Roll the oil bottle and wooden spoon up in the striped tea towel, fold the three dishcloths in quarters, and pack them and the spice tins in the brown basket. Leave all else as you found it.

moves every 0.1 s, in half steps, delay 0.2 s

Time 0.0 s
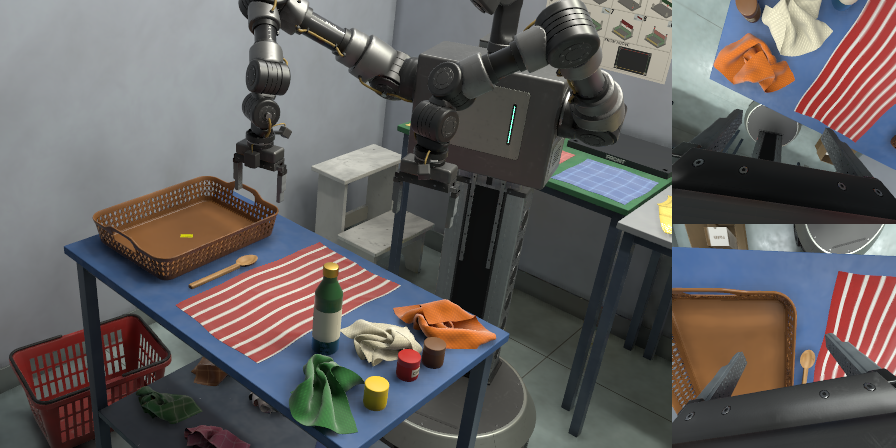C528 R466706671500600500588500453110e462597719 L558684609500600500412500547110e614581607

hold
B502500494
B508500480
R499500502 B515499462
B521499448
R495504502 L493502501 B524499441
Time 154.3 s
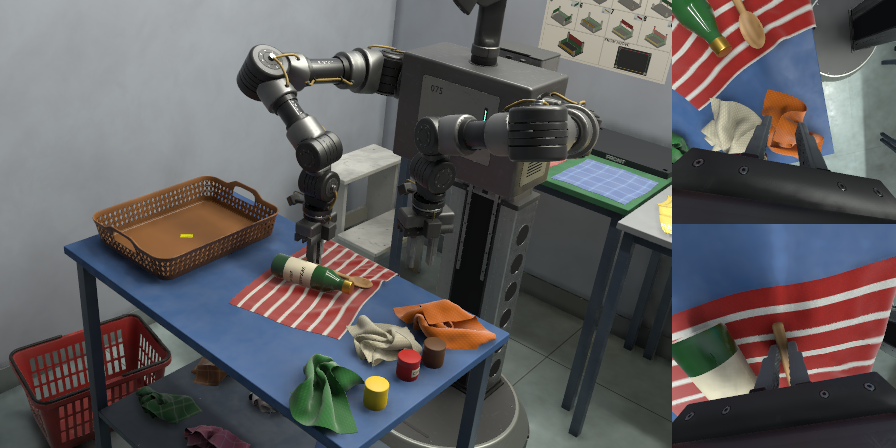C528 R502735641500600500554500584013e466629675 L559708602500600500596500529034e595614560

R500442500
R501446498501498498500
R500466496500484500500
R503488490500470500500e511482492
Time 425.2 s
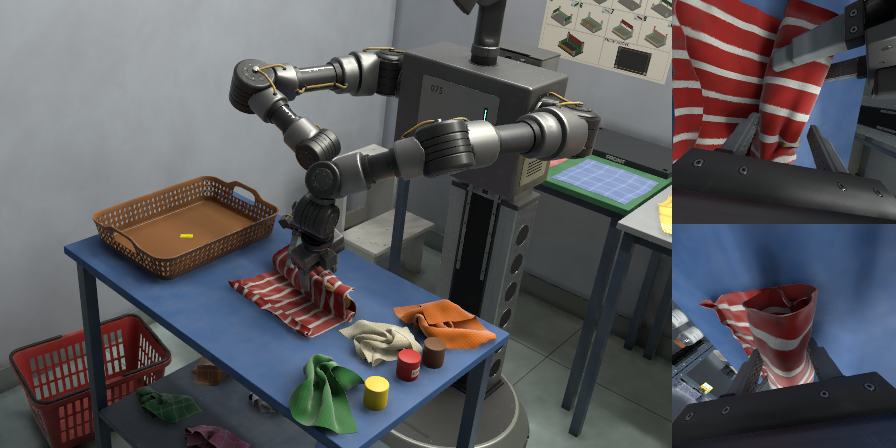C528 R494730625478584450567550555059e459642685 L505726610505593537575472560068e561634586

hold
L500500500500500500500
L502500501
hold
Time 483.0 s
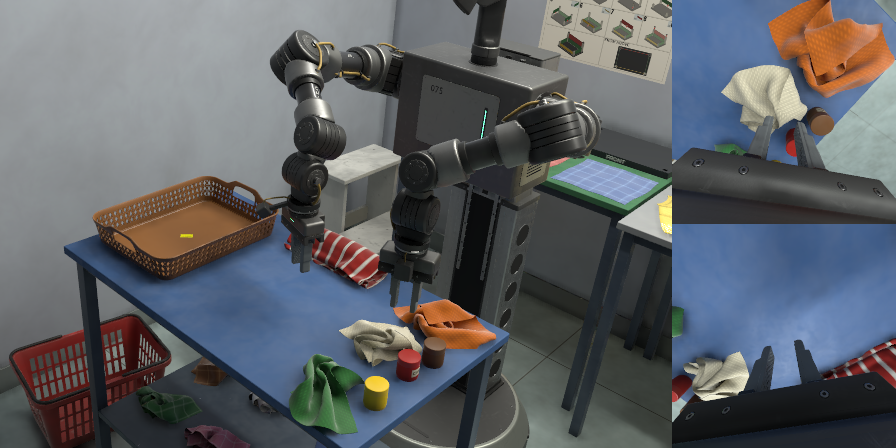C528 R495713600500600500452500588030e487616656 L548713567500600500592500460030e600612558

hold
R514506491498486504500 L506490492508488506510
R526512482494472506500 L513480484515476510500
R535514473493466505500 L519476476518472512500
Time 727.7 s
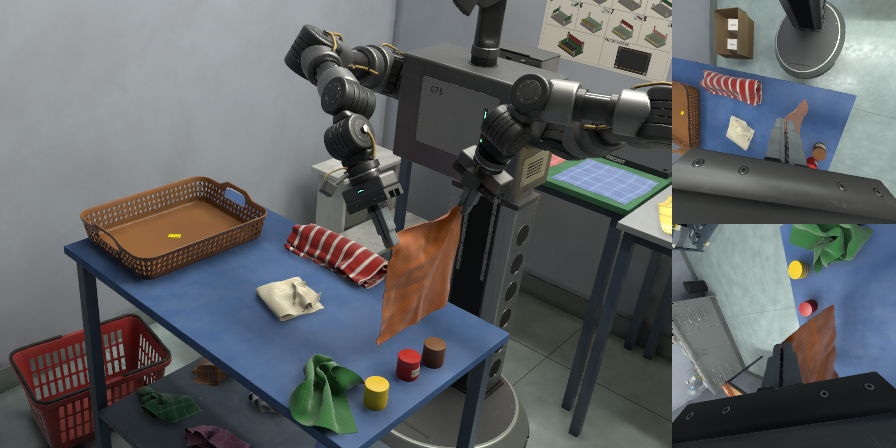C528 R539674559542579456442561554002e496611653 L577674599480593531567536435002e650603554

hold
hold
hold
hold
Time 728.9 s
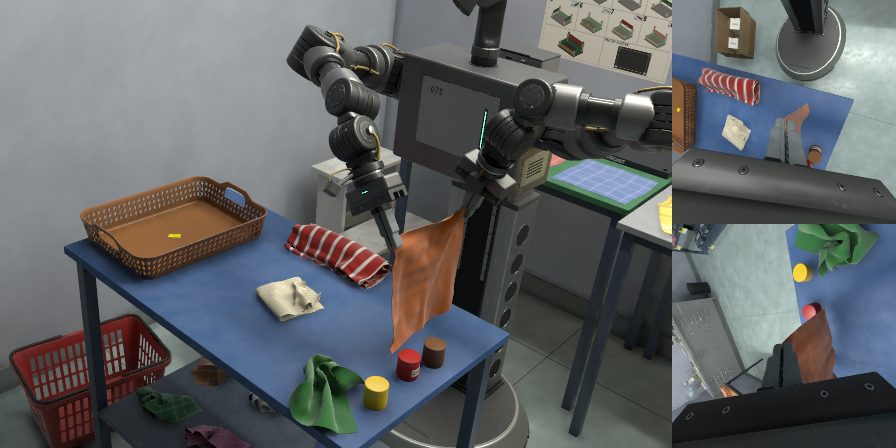C528 R539674558541579454441561553002e496611652 L578674599480593532569536437002e651604554

hold
hold
hold
hold
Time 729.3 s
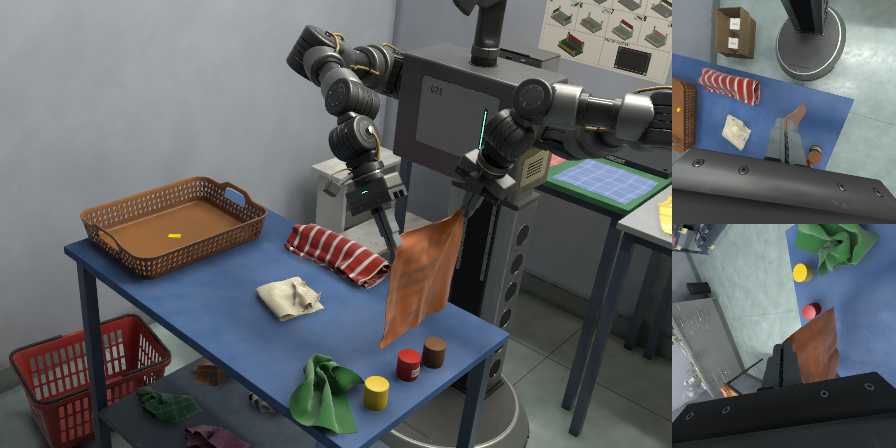C528 R539674558541579454441561553002e496611652 L578674599480593532569536437002e651604554

hold
hold
hold
hold
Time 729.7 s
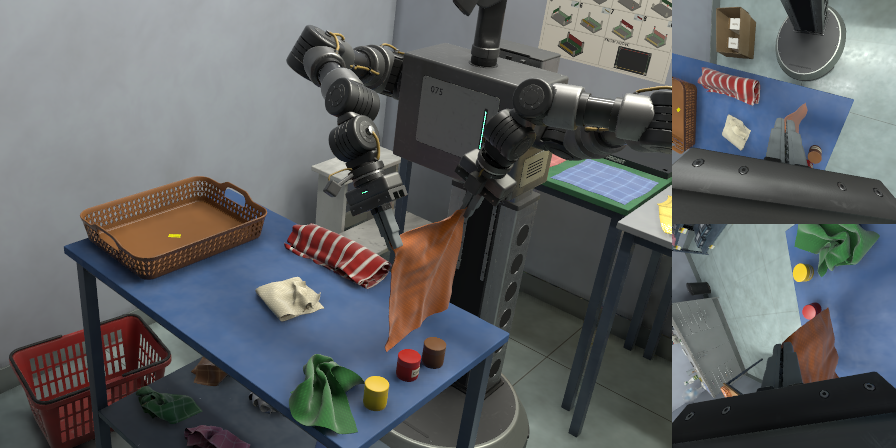C528 R539674558541579454441561553002e496611652 L578674599480593532569536437002e651604554

hold
hold
hold
hold
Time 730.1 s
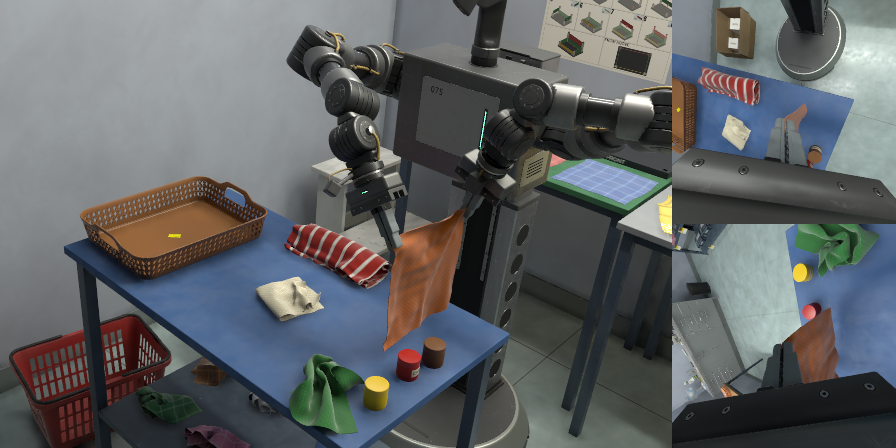C528 R539674558541579454441561553002e496611652 L578674599480593532569536437002e651604554

hold
R466532529504498505500 L468530530498498499500e444494495
R433564557509498509500 L438564560496498500500e381498493
R413586569511500508500 L419584575e349516498
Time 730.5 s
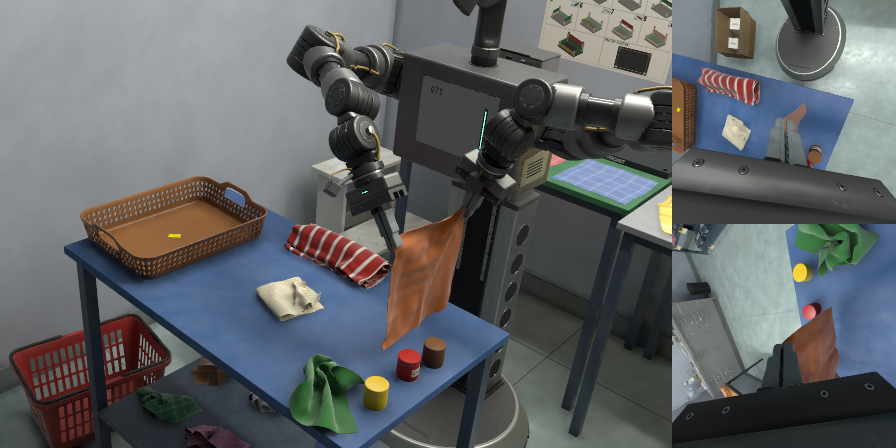C528 R539674558541579454441561553002e496611652 L578674599480593532569536437002e651604554

R413592569513500509500 L418590576496500500500
R427594563513500509500 L431594570496498500500
R443590556512500511500e471526516 L444592558495498502500
R455586546512500511500e486522506 L454586548
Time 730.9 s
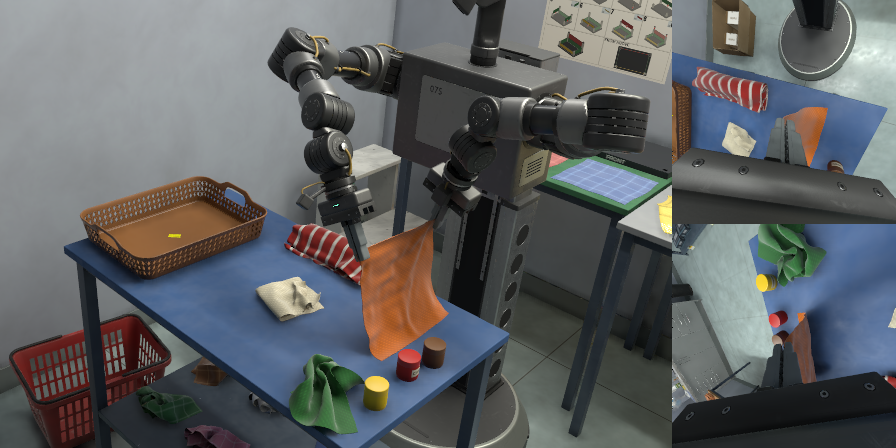C528 R523691571536585461437553557002e485615659 L563691613482594529569533436002e621606553

R462578536512500511500 L461578538495500502500
R469568529512500511500 L470570531
R476558519512498511500 L476558523496498500500
R486542513512500511500 L485544515494498499500
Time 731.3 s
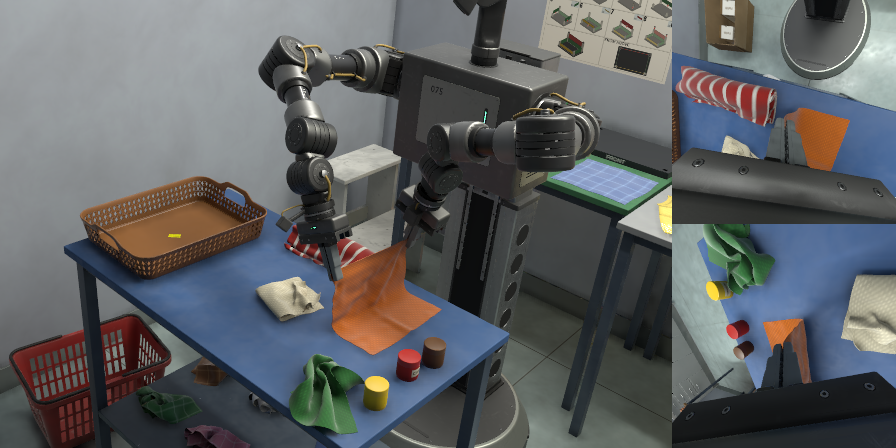C528 R513710581530590469434543561002e480621661 L553709623481595525570531435002e596619558

R493530510512500511500 L492532511e464516521
R495514504 L494516506497500501500e484504509
hold
hold
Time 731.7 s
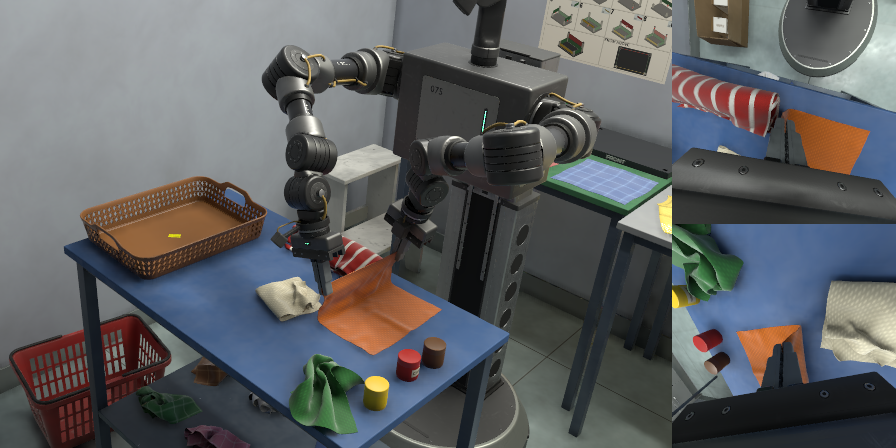C528 R509720585523595477431532564002e484625657 L549720627482596522571528435002e586626562

R500498500
L502500501
hold
R500500500
hold
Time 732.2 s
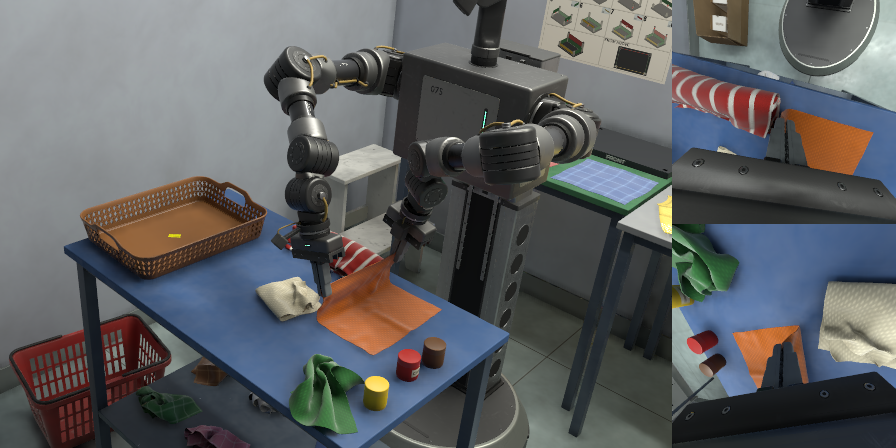C528 R509720585522595478430531565002e484625657 L549720627481596521570528435002e586626563

hold
R513498489503500504500 L511498488501500503500
R525496475506500506500 L522496476503500506500
R532496470508500506500 L530496469505500507500
R532496470506502506500 L531496467505500507500
R530496470506502506500 L528496469505500507500
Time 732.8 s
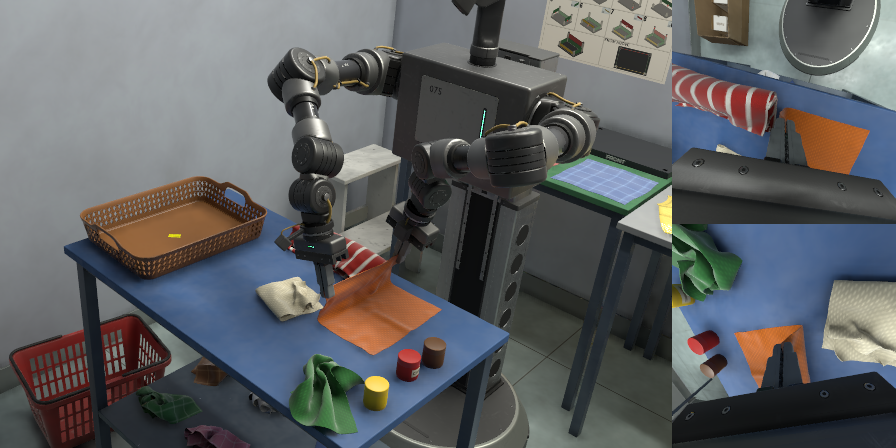C528 R511720583520596480430529565002e488625653 L550720625480595522570530435002e590627560

R527498471504500505500 L527498471505500507500
R532504470500500500500e538524475 L530504469507498508500
R536510467496500495500 L536510467508498511500
R537514465493500492500 L537514465509500512500
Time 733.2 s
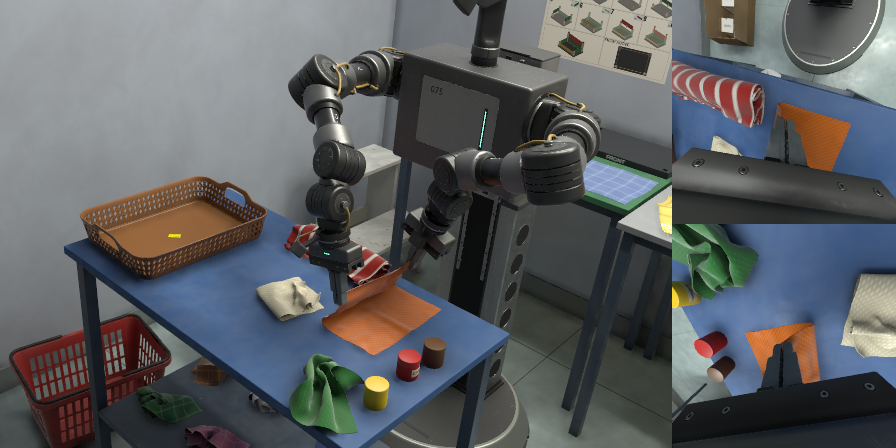C528 R517719576517597484429523567002e499626646 L557719618474593526568536436002e605630552

R536514467491500491500 L534516466509500512500
R527520476495500497500 L526520473509500509500
R519524481499500502500 L519524481507500508500
R517526484503500504500 L517526484507500508500
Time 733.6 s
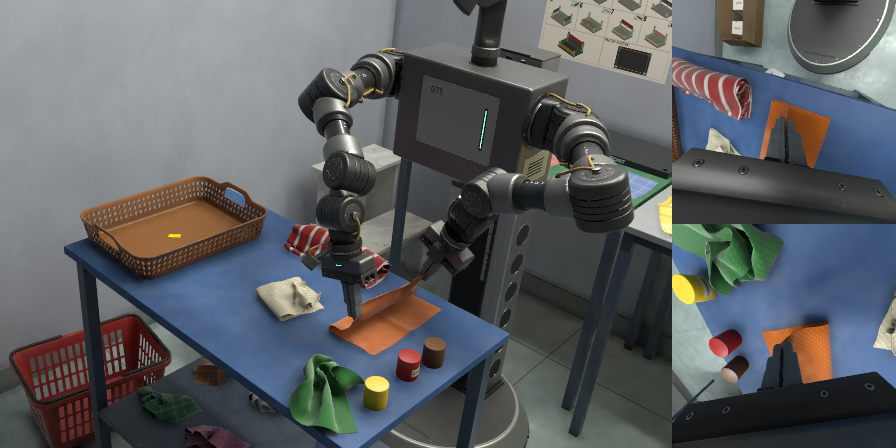C528 R525722569521596480431529566002e504633643 L564722610466589532565546439002e627638546

R517526486503500504500 L517526484509498509500e560530503
R512524491 L513522489
R507522495 L506520494504500505500
R502518496 L503518499
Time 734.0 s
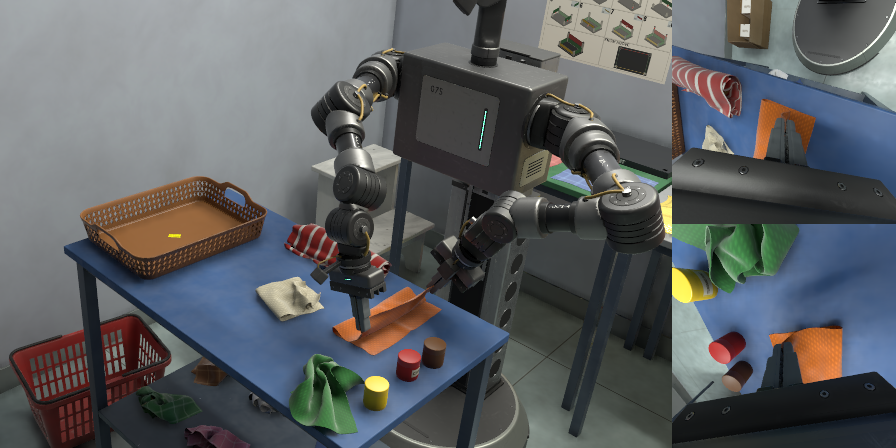C528 R529727565520596481430528566002e512638639 L569727607461585536562553442002e641645545

R502520496 L504518497501500503500
R505518496 L505518496501500503500
R505516496 L505516496503500504500
R503508499 L504508497
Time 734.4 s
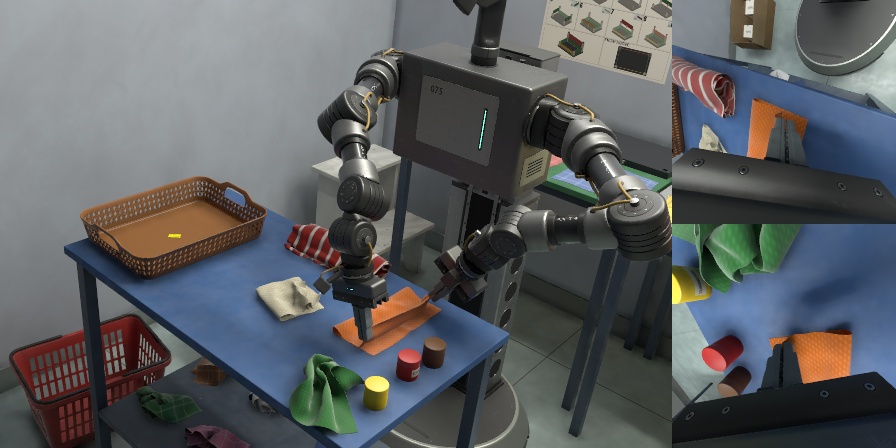C528 R530732564520596481430528566002e516642638 L570732605459583538560556443002e645649546

R500502500
hold
hold
R502500501501500498512 L497500501501500498512
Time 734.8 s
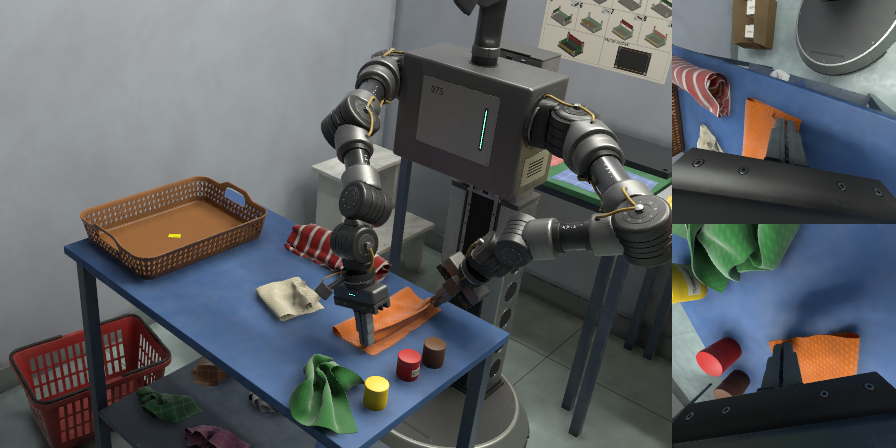C528 R531734563519596481430527566002e517644638 L570734605458582539560557444002e647651546

R501500503
R501502503503500499500 L497500501
R499500502
R502500501500500500500
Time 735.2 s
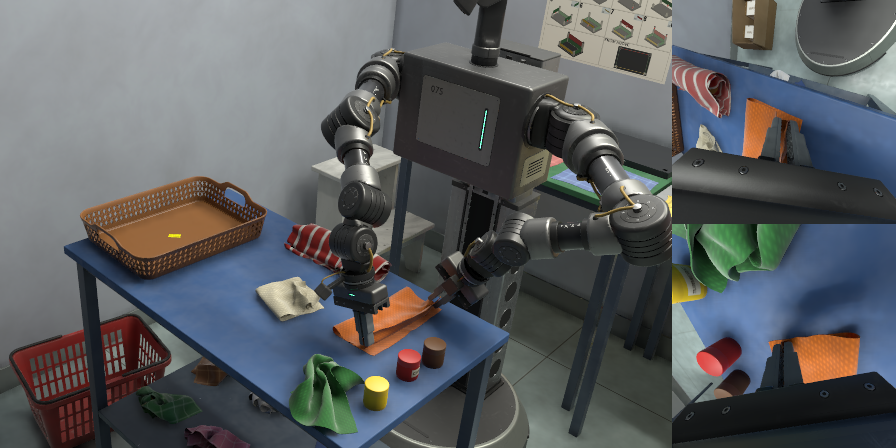C528 R531734563520596481430528566010e517645638 L570734605459582539560557444014e646651546

R500500500498500499500
R506498492494500494500e489512503 L505498496
R512496486490500490500 L510496490
R515498485489500487500 L514496487
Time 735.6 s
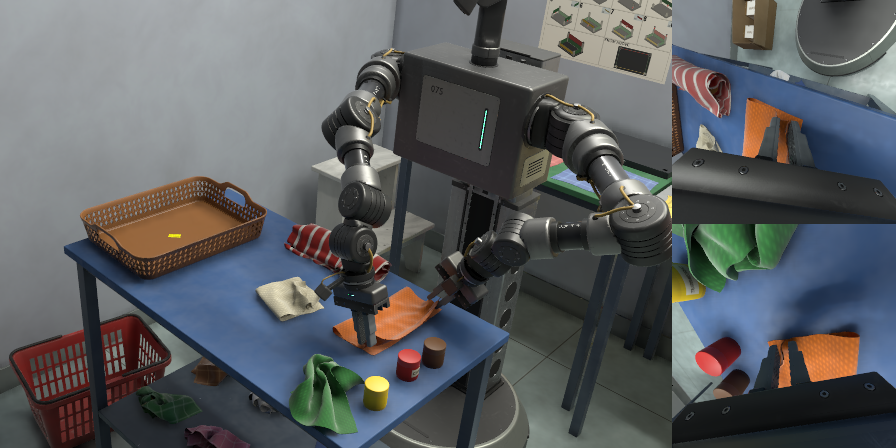C528 R531734564521596481430528566014e517645638 L570734605458582539560557444014e646651546

R514494487487502486500 L514494487500502500500
R511478492491508486500 L515478485494506499500
R507458495496514486500 L515462481488512498500
R505448498499516488500 L516454479485516499500
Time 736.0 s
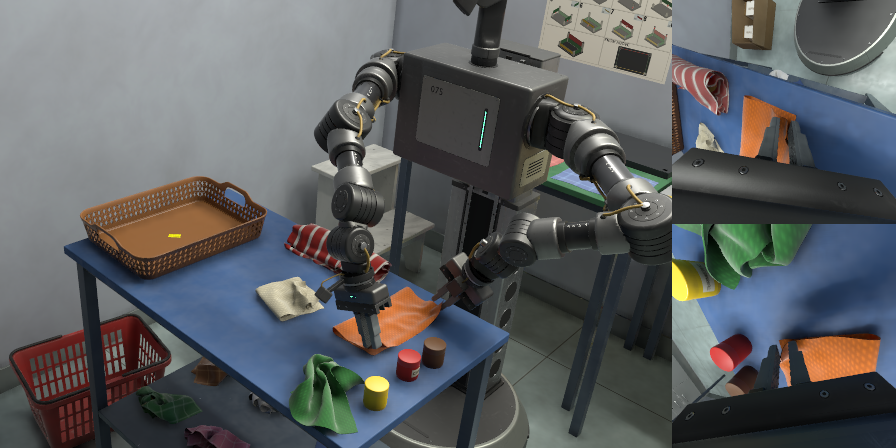C528 R534734560529592474433539564014e512647640 L573733602459582539560557444014e650650546

R505452503499516488500 L513458480485518499500
R500462513506522489500 L503466481486522501500
R488472523512528491500 L492472482484528505500e486466497
R482476529514530491500 L486476483484530505500e480466496
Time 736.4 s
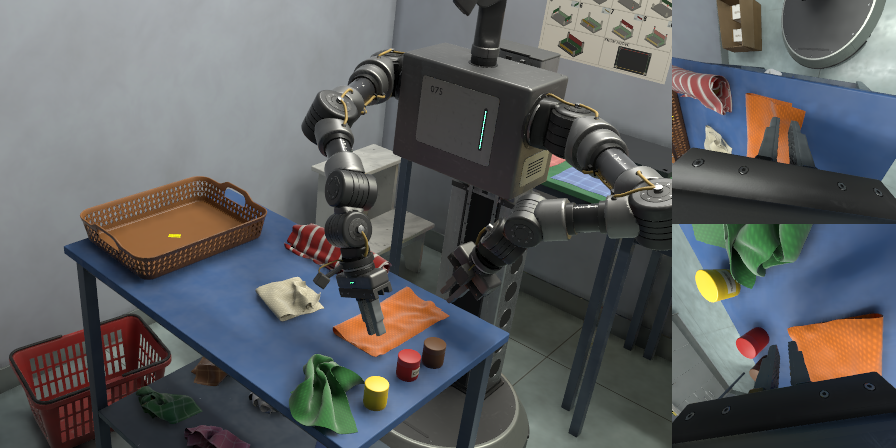C528 R536724560533589468445546570014e505643642 L576724598463586535553550432014e652642546

R483478532514530491500 L485478485486530506500
R485476533514530491500 L486476483486532506500
R486476531514530491500 L489476483485532508500
R486478531514530494500 L489478483485530508500
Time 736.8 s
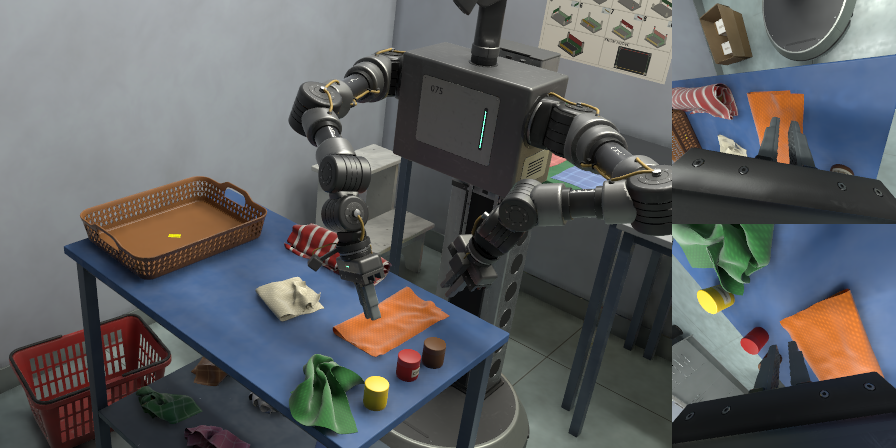C528 R533719566532589469465542584014e497640646 L574719594467589533535544417014e649635546

R484478530514530494500 L488478484486530506500
R484476530514530491500 L488476484486530506500
R484478530514530491500 L487478486486528506500
R492486519509518496500 L491486491491518504500
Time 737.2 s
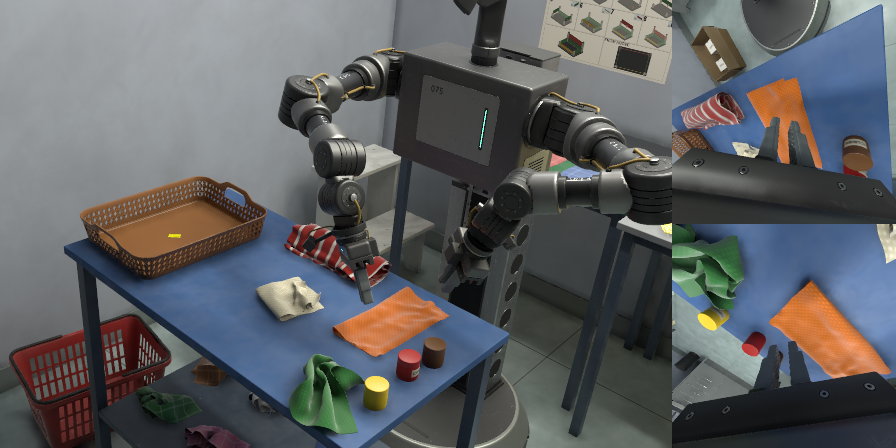C528 R530714572530591471487534593014e490638650 L571714590470590530512535407014e646631546

hold
hold
hold
R503508515502512496540 L488508496495510502540
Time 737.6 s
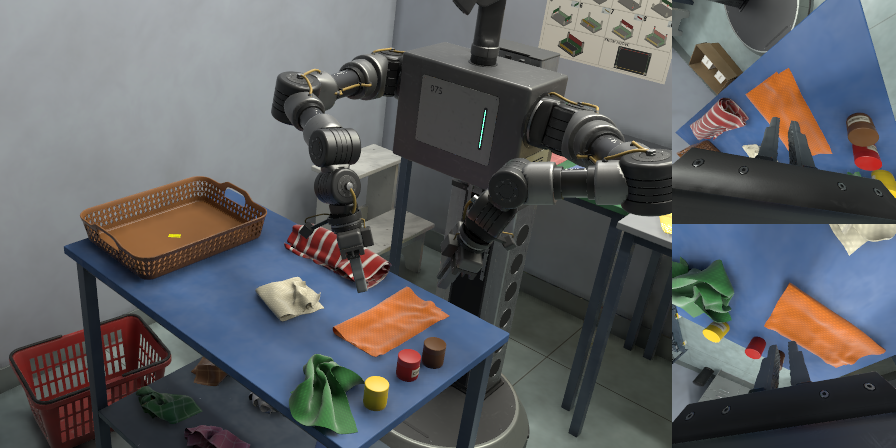C528 R527710576530591472502528596014e487637653 L569710588471591528498529404014e644628546

R508514532506522492540 L477514492491522504540e468496501
R508516536509526491540 L472516492490528506540
R509516534509528491535 L473514490488528505540
R512516533509528491500 L477516488488528505531
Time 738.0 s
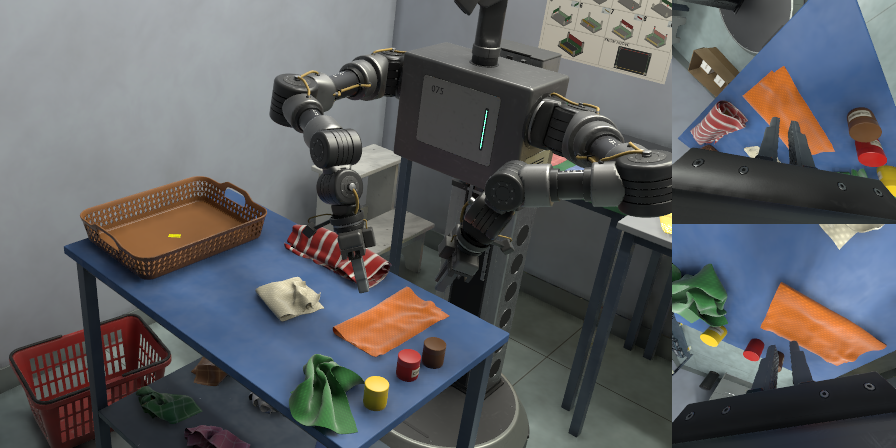C528 R528712579530591472511526596025e484639655 L567712587471592527490526404015e641628546

R513518534509528491500 L476516489488528505500
R512516533509528491500 L473516490490528506500
R511516535509526491500 L474516489490528506500
R511516535509526491500 L474516489488528505500
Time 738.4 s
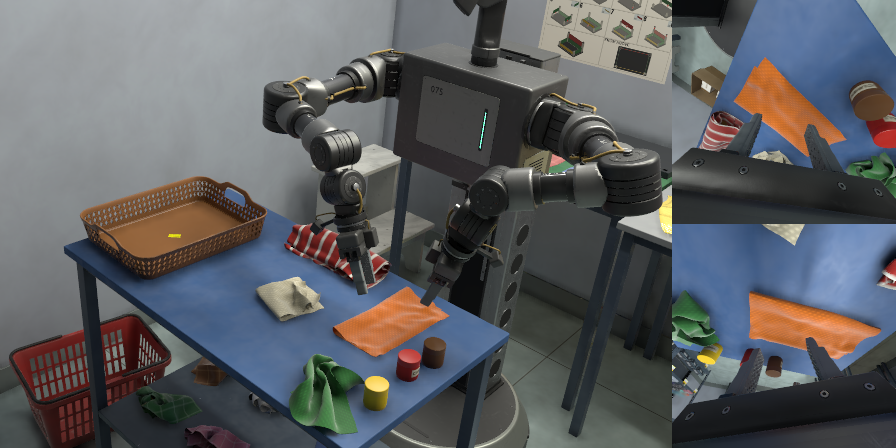C528 R531716587530591472532518593060e480644659 L562716585474593526469517406060e633628546

R512518532509526491500 L475518491488528505500
R519526519509526491500 L476526498490526506500
R525536504509526491500 L476534503492526507500
R531542496508526493500 L477540506494526508500
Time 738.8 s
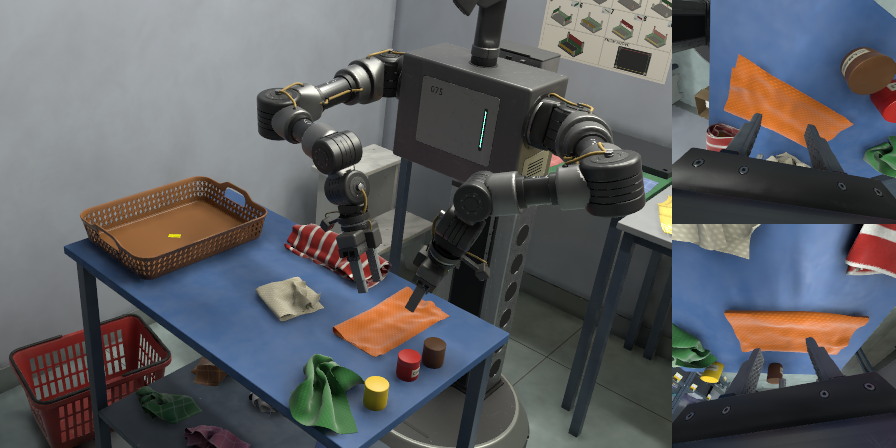C528 R533719594530591472551509585060e477650662 L556719583475594524449508414060e627630547

R527542496508524493500e516526491 L478540507494524506500
R517536498505514496500e512522495 L486536504495514504500
R504532500 L494534503
R502534501 L499534502500500500500
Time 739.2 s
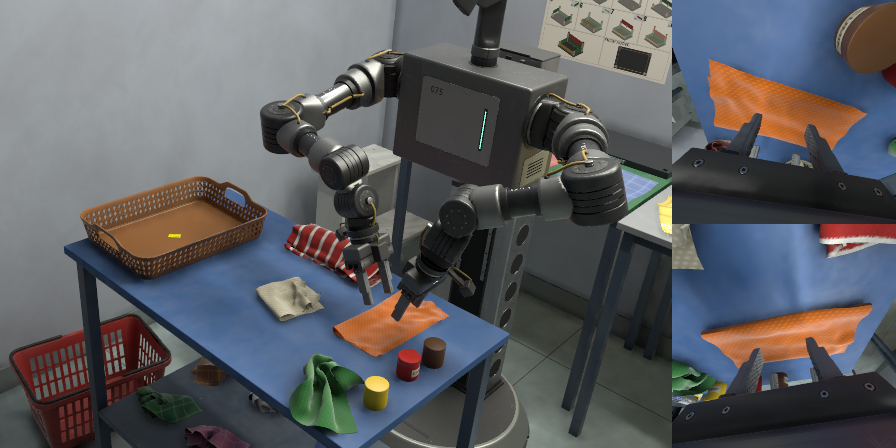C528 R539728594530591472567501574060e480657660 L551728583475594524433501425060e620635547

R500532500 L500530500
R500518500 L500518500
L502506501
hold
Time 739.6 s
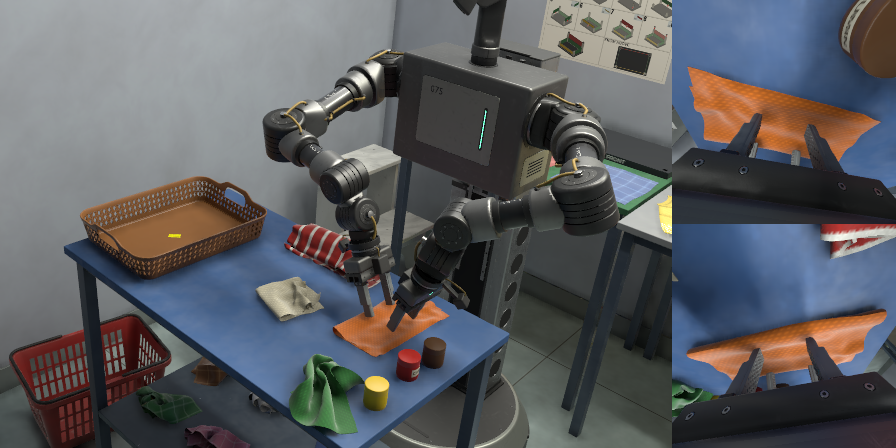C528 R540735594530591472568500573060e481662660 L550735584475594523432500427060e618640547

hold
R500500500
R500502500 L498502499
R500504500 L497504501
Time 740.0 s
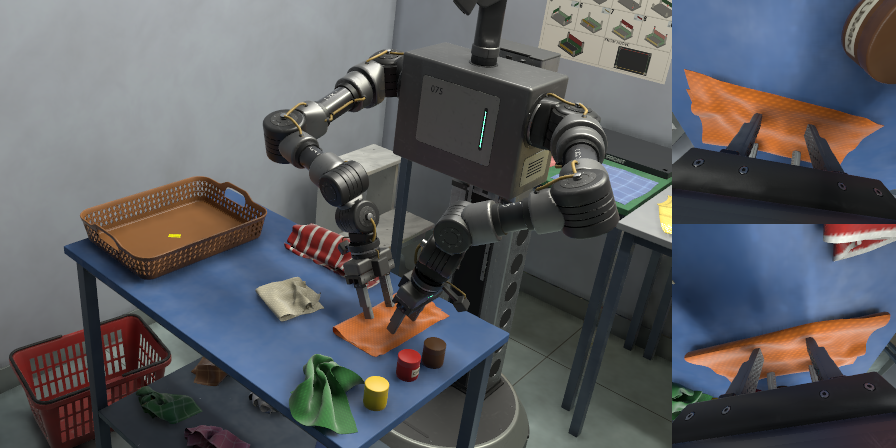C528 R540735594530591472568500573060e481662660 L550736584475594523432500427060e618640547

L498506504
R501502498 L499506502
L499506502
R503502499 L499506502
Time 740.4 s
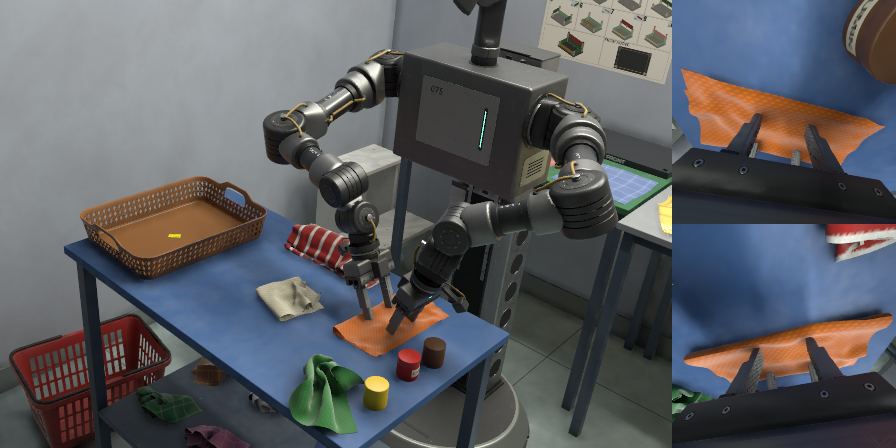C528 R540736594530591472568500573060e481663660 L550736584475594523432500427060e618641547

hold
hold
hold
R498500499500500500490 L500504500500500500490
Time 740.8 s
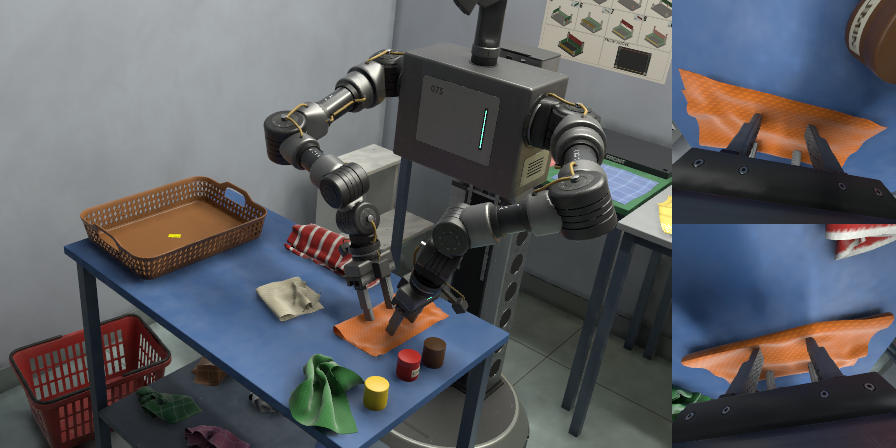C528 R540737594530591472568500573060e482663660 L550737584475594523432500427060e617642548

R500502500500500500490 L499506502500500500490
R501504498500500500490 L499506502500500500490
R501502498500500500490
R500502500500500500490 L500506500500500500490
R501504498 L500506500500500500490
L500506500500500500490
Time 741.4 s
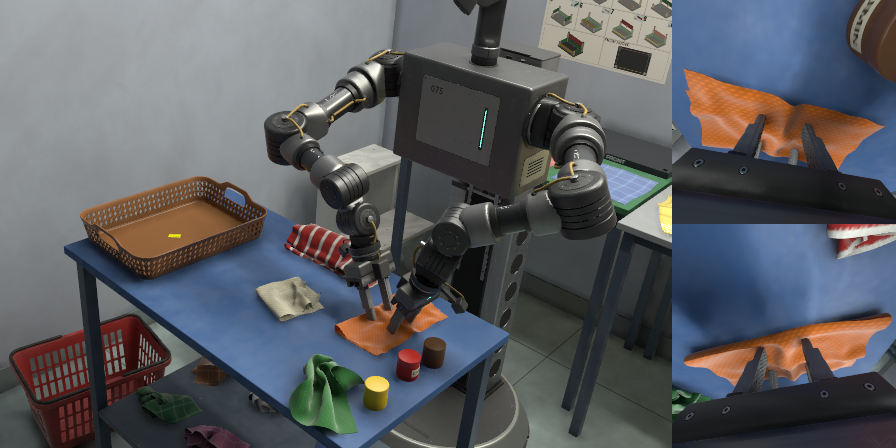C528 R540737594530591472568500573048e482663660 L550737585475594523432500427051e617642548

hold
R500506500
hold
R500506500500500500503 L500508500
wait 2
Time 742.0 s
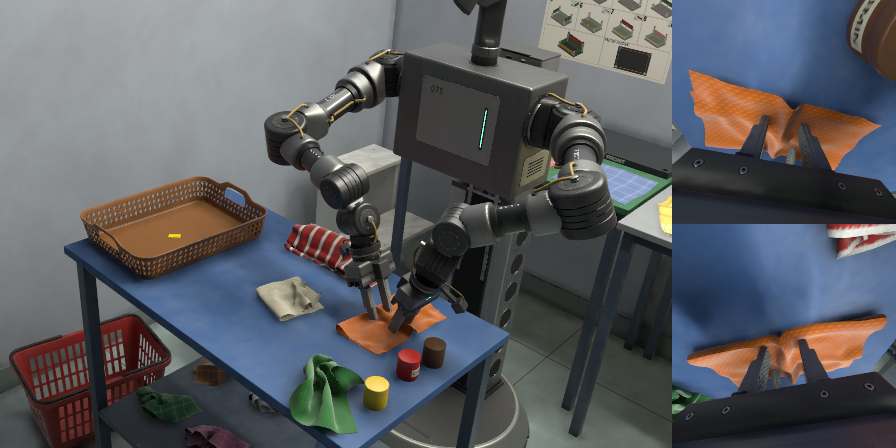C528 R540737594530591472568500573040e482663660 L550737585475594523432500427041e617642548

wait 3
R498506499500500500490 L501508498500500500490
R498506499500500500490 L501506498500500500490
R500506500500500500490 L500508500501500498490
R500506500502500501490 L500508500501500498490
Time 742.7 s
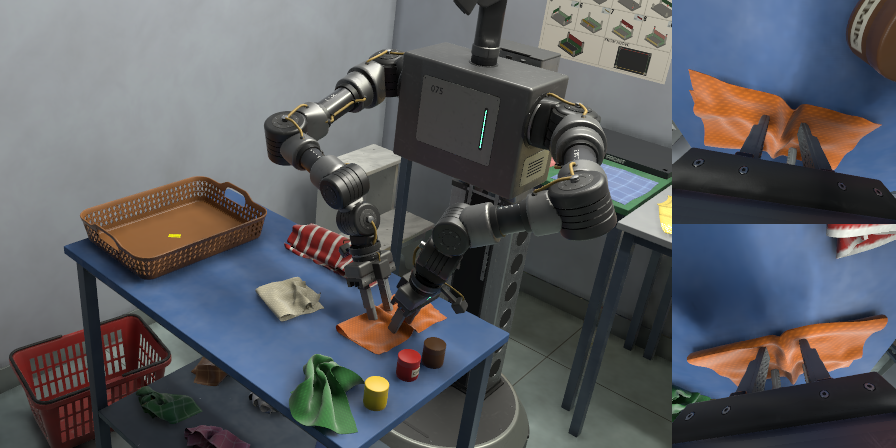C528 R540737594530591472568500573043e482663660 L550737585475594523432500427041e617642548

hold
L501506498
hold
R498506499500500500497 L500508500
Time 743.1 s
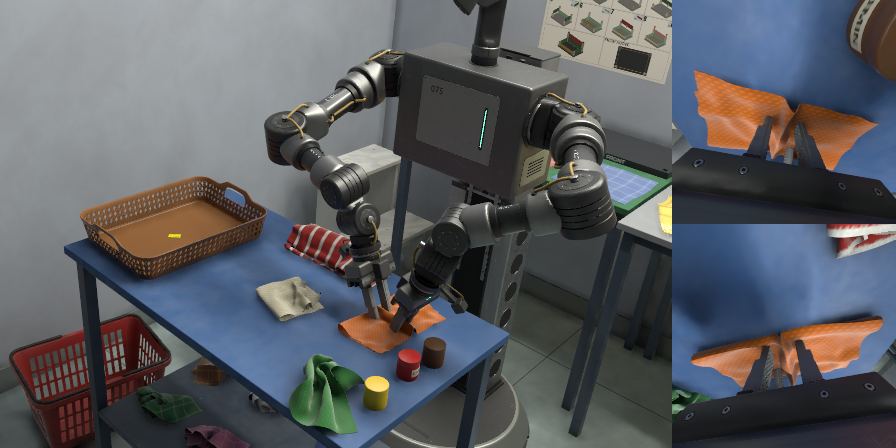C528 R540737594530591472568500573025e482663660 L550737585475594524432500427031e617642548

hold
hold
hold
hold
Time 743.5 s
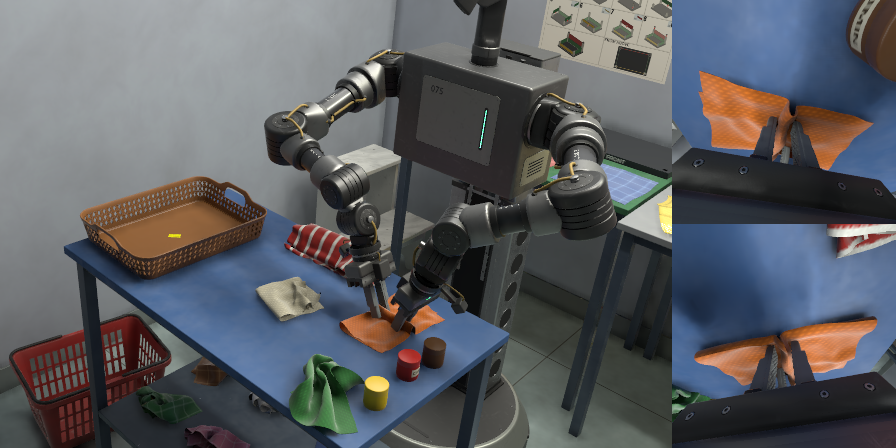C528 R540737594530591472568500573020e482663660 L550737585475594524432500427021e617642548

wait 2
R498506499500500500490 L501506498500500500490
R498506499500500500490 L501506498500500500490
R500506500500502500491 L500506500500500500490
R500504500502502501494 L501506498498500499492
R498504499502500501495 L501506498499498497494
R498504499500500500495 L501506498501498498500
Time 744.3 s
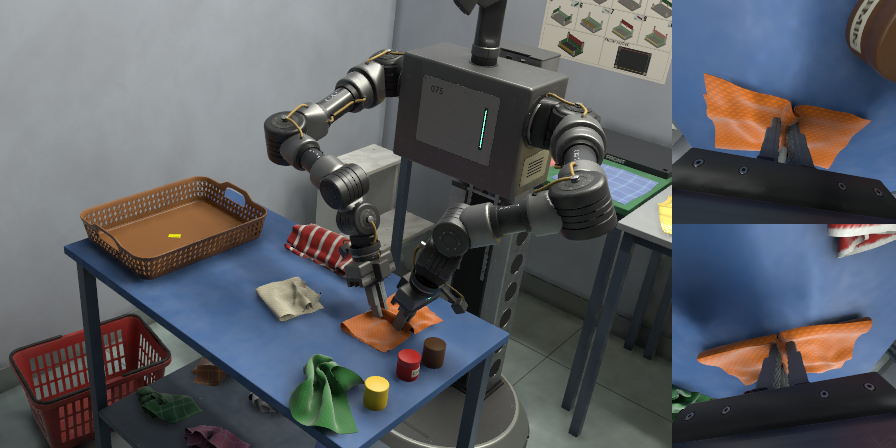C528 R540737594530591471568500573011e482663660 L550737585475594524431500427012e617642548

R498504499500500500495 L501506498500500500500
hold
hold
hold
